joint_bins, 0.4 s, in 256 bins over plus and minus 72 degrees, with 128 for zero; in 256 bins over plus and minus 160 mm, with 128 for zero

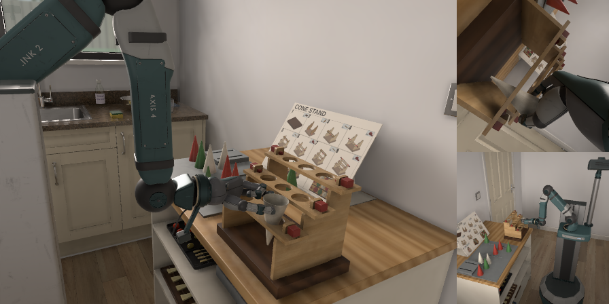R joints 99 40 139 -84 -85, -50 -511 169, -71 -69 -12, 70 -72 2, 29, tips 15 16 124, 15 77 125, 7 44 71. Torso joints 722. Base. Camera -538 -133 473, 83 -46 -31, -48 -88 4

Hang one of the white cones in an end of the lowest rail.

128 135 125 124 129 71 128 128 128 128 128 128 128 128 128 128 128 128 128
